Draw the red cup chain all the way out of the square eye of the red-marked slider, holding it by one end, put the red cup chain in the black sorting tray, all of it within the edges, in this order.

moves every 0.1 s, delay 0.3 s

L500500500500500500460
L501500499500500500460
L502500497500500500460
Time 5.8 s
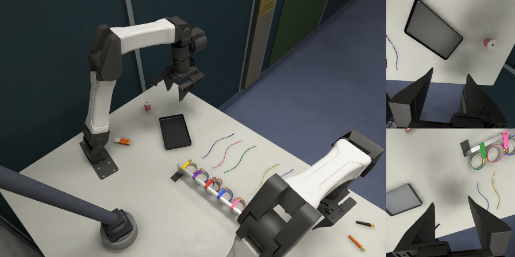C549 R571673327500600501441499580075 L482673445500600499440501580075

L504501492499499500461
L508502485498498501500
L514505474497496501500
L520508463496495501500
L525509454495494502500
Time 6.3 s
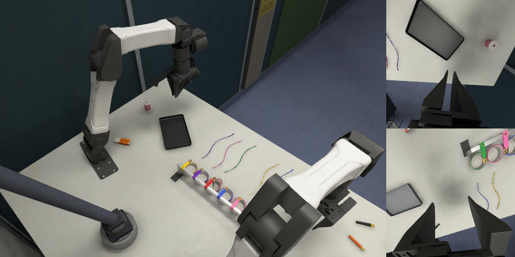C549 R571673327500600501441499580075 L483673443500600499440501580012

L528510449495494502500
L530510447495494502500
L531510445494493501500
L531510445494493501500
L530510446494493502500
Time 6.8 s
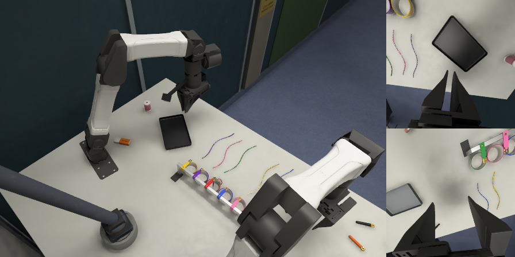C549 R571673327500600501441499580075 L493676425497600492434504575012

L530510446495493502500
L529510445495493502500
L528510446494493501500
L529510446494494501500
L527511449495494502500
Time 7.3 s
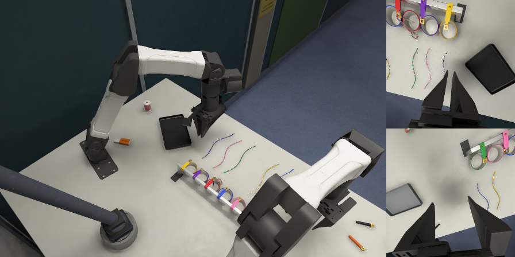C549 R571673327500600501441499580075 L508681398496598483425508566012

L524514453496494504500
L517518462497496506500
L507522475499498507500
L501520487500499506500
L499513494500499504500
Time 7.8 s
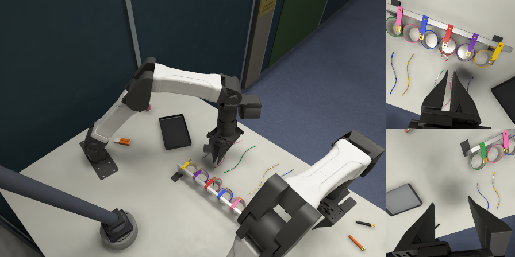C549 R571673327500600501441499580075 L519686377494597476420510559012

L499506497
hold
L500502499
hold
hold
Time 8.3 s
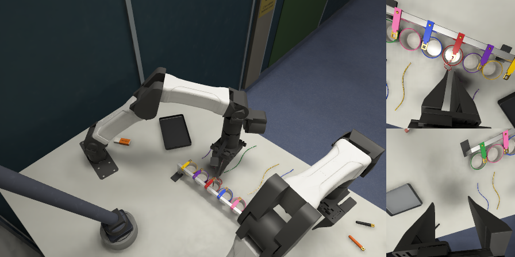C549 R571673327500600501441499580075 L520692372488596476419504558012

hold
L501501499500500501500
L501503499499501502500
L500505500499502502500
L498507499499503501500
L498509500499503501500
L498511499499503502500
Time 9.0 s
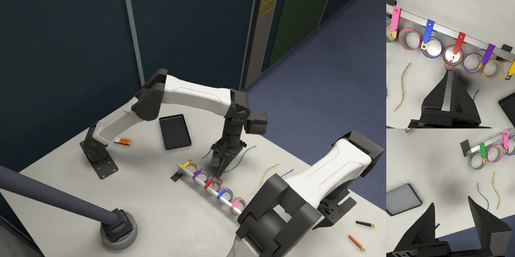C549 R571673327500600501441499580075 L520693372486596476419503559012

L498512497499503503500
L499510498499502503500
L499507497
hold
L499502498
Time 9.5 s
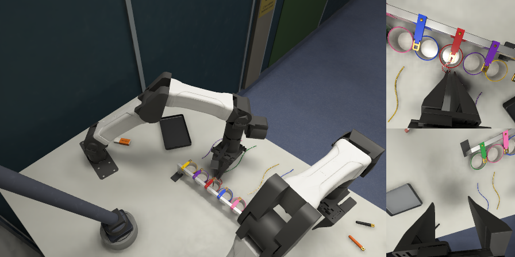C549 R571673327500600501441499580075 L519697372482595476422501562012

hold
hold
hold
L499501497
L497503495
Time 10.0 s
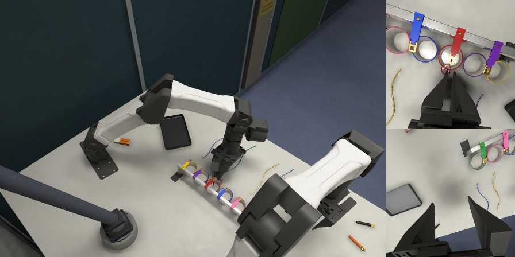C549 R571673327500600501441499580075 L519699372481595476422500562012

L498505496
L499506497
L500506498
L501508499
L501508500
L501508500
